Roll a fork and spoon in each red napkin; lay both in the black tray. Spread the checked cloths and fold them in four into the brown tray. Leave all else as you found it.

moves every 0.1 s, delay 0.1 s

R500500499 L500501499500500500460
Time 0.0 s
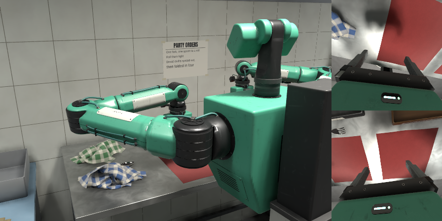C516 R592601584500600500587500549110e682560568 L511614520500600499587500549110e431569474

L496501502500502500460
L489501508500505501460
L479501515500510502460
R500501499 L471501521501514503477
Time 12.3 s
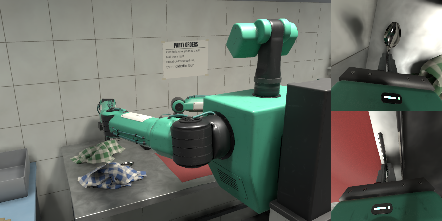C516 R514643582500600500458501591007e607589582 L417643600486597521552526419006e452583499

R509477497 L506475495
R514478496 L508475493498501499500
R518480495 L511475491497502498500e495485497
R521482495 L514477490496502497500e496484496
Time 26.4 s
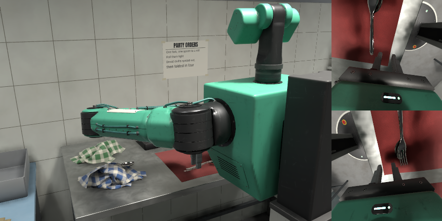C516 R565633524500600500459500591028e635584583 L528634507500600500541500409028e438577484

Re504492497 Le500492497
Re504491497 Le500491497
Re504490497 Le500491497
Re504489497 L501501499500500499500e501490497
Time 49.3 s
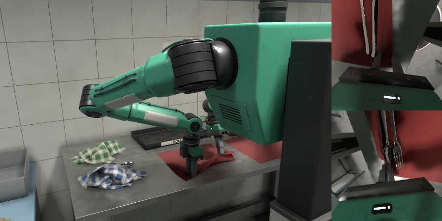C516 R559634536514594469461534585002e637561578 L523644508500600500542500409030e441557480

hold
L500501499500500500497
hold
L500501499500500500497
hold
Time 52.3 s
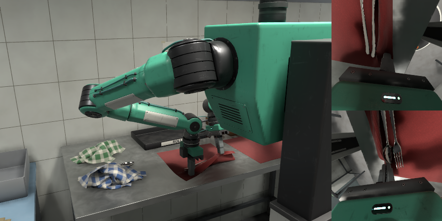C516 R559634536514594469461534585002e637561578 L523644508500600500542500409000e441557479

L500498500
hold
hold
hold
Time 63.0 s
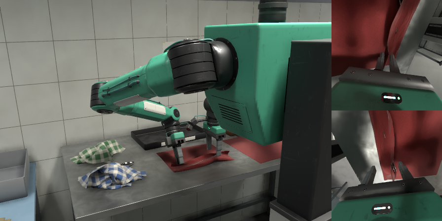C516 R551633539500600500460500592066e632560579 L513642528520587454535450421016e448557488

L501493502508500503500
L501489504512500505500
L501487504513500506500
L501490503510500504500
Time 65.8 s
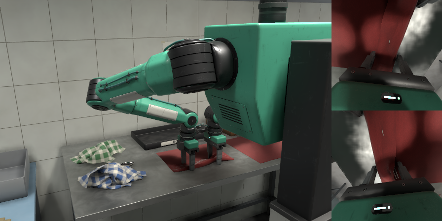C516 R552644539500600500460501592061e633565577 L521644527500600500540500408066e445553487

hold
R500500500500500500497 L500501500500500500497
L500500499500500500496
L501500499500500500497
R500501499501500500497
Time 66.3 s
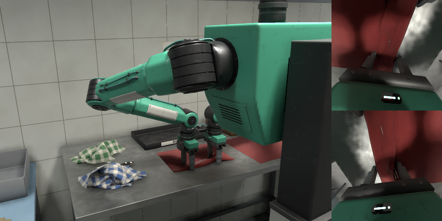C516 R552644540500600499460501592058e633565577 L521644527500600500540500408060e445553487

L500501499500500500497
R500501499500500500497 L500501499
L500501499500500500497
R500500499500500500497
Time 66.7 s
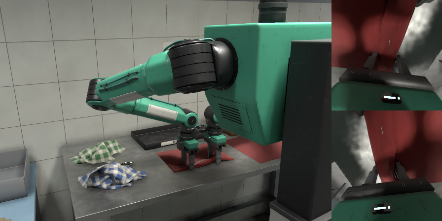C516 R552644539500600500460500592052e633565577 L521645527500600500540500408054e445553487

L501500499500500500497
R500500499500500500497
L500501500500500500497
R501501500500500501497 L500501500
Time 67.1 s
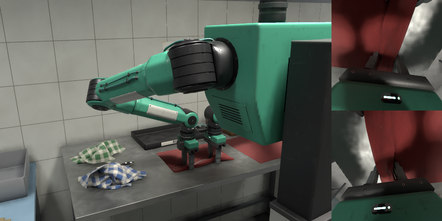C516 R552644539500600500460500592046e632565577 L521644527500600500540500408048e445553487

L500501499500500500497
R501501499500500500497
L500500499500500500497
R500500499500500500497
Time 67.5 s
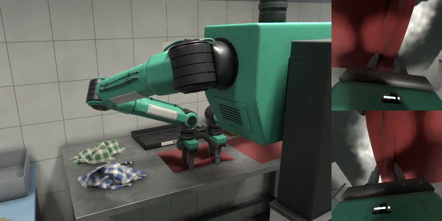C516 R552644539500600500460500592040e633565577 L521645527500600500540500408042e445553487

L501501499501500500497
R500501500500500500497 L501501499
L500501499500500500497
R500501499500500500497
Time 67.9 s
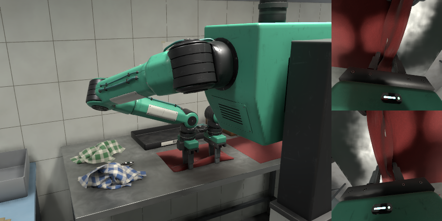C516 R552644540500600500460500592035e633565577 L521645527500600500540500408036e445554487

L500500499500500500497
R501500499501500500497
L501501499500500500497
R500500499500500500497 L501501500
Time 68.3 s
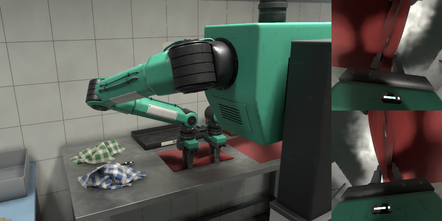C516 R552644540500600500460500592029e633565577 L521644527500600500540500408031e445553487

L501501500500500500497
R500501500500500500497
L500500499500500500497
R501501499500500500497
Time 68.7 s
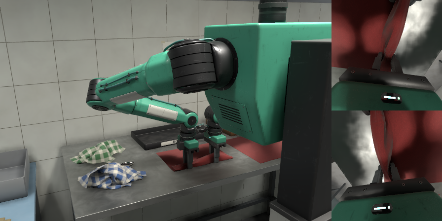C516 R552644540500600500460500592023e633565577 L521645527500600500540500408025e445554487

L500501499500500500497
R500501499500500500497
L500501499500500500497
R500500499500500500497
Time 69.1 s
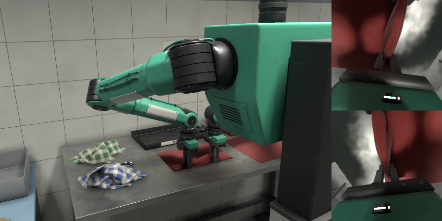C516 R552644540500600500460500592017e633565577 L521645527500600500540500408019e445554487

L500500499500500500497
hold
L501501499500500501497
L501501499
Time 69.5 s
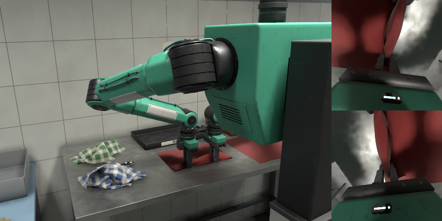C516 R552644539500600500460500591016e633565577 L521644527500600500540500408014e445553487

L501501499500500500497
hold
hold
hold
R500501500
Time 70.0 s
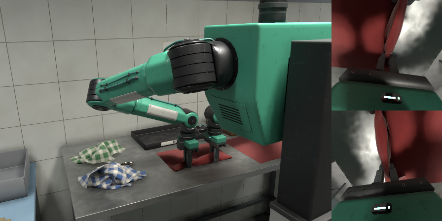C516 R552644539500600500460500591016e633565577 L521645527500600500540500408012e445554487

R500501501
hold
R499501501
R499501501
R500500501
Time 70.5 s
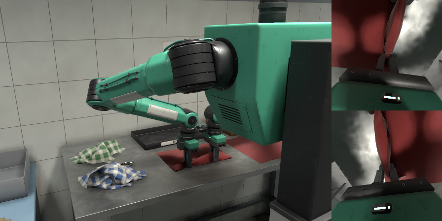C516 R552644540500600500459500591017e633565577 L521645527500600500540500408012e446554487

R500500501500501500496
R500501500500501500508
hold
hold
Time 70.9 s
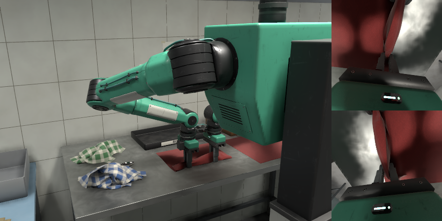C516 R552644540500600499460501592016e633565577 L521645527500600500540500409012e446554487

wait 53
R500498500495500497507 L500498499494500497497
R500496501489500495500 L500496499488500495500e501494504
R499495501486501494500 L499496500486501494500
R499496501485501493500 L500496500485501493500
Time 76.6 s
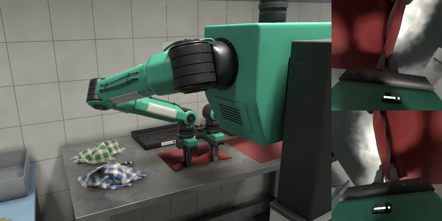C516 R552643540504600492459509591016e632564577 L521644527503600491541491409011e446553488

R499496501485500493500 L500496499485500493500
R499496500485500494500e493498501 L500496500485500493500
R499496500486501494500 L501497500485501494500
R499497501486501493500 L501498500486501494500
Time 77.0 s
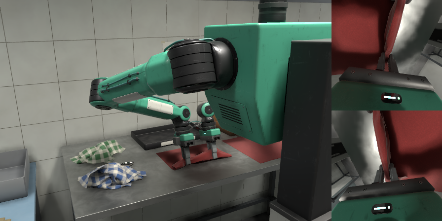C516 R551641541512595472461531587016e630563577 L521642528512595472539470413011e448554489

R499498500485500493500 L500499500486501493500
R499498500485500494500 L500499500486501493500
R499499500486501494500 L500499500486500494500
R499500500486501493500 L501501500486500494500
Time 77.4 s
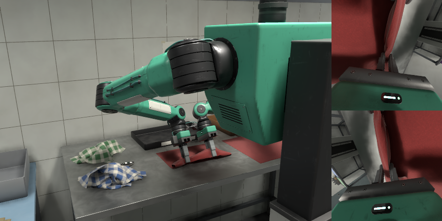C516 R551640542522584450466555576016e627566577 L520641528522584450534445423010e452558492

R499501500486500493500 L501502500486501493500
R499501500486500493500 L500502500486501493500e518511510
R499501500486500494500 L500502500486500494500
R499501500487500494500 L500502500486500494500
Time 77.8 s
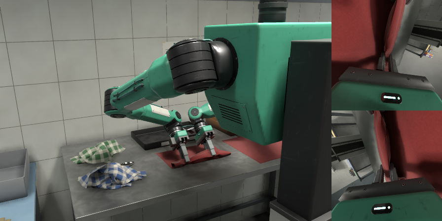C516 R551640542529568433472573563016e621570574 L520641529529568433527427437010e458563495

R499502499492500496500 L500502499492501496500
L500502499498501499497
L501501499500500500507
R500500499500500500500 L501501499500500500507
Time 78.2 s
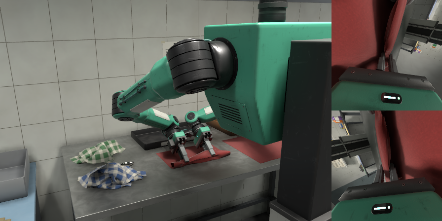C516 R551640542533557425477582552016e617573572 L520641529533557425523418447009e464567497

hold
hold
R500501499
hold
hold
